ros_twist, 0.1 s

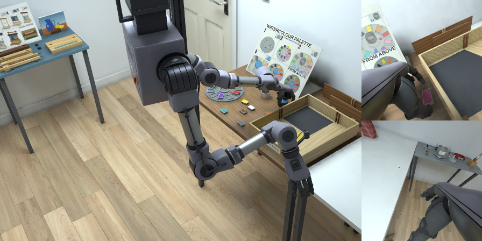R 439 -401 129, 25 23 -94, -2 -97 -24, 96, tips 15 -12 123, 26 105 124, 5 106 125, -16 106 122, -40 102 103. L 680 177 33, 6 -25 -97, -96 -27 1, 34, tips 15 -13 124, 23 -80 126, 5 -43 74, -11 -40 66, -27 -37 59. Base. Camera -222 -1359 1307, 17 77 -61, 96 -28 -8

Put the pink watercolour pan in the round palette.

right_twist: {linear: {x: 0.000, y: 0.000, z: 0.000}, angular: {x: 0.00, y: 0.00, z: 0.00}}
right_gripper: {position: 0.096}
right_thumb: {thumb_x: 0.000, thumb_y: 0.000, thumb_z: 0.000}
right_index: {index_x: 0.000, index_y: 0.000, index_z: 0.000}
right_middle: {middle_x: 0.000, middle_y: 0.000, middle_z: 0.000}
right_ring: {ring_x: 0.000, ring_y: 0.000, ring_z: 0.000}
right_little: {little_x: 0.000, little_y: 0.000, little_z: 0.000}
left_twist: {linear: {x: 0.000, y: 0.000, z: 0.000}, angular: {x: 0.00, y: 0.00, z: 0.00}}
left_gripper: {position: 0.034}
left_thumb: {thumb_x: 0.000, thumb_y: 0.000, thumb_z: 0.000}
left_index: {index_x: 0.000, index_y: 0.000, index_z: 0.000}
left_middle: {middle_x: 0.000, middle_y: 0.000, middle_z: 0.000}
left_ring: {ring_x: 0.000, ring_y: 0.000, ring_z: 0.000}
left_little: {little_x: 0.000, little_y: 0.000, little_z: 0.000}
cmd_vel: {linear: {x: 0.000, y: 0.000}, angular: {z: 0.00}}
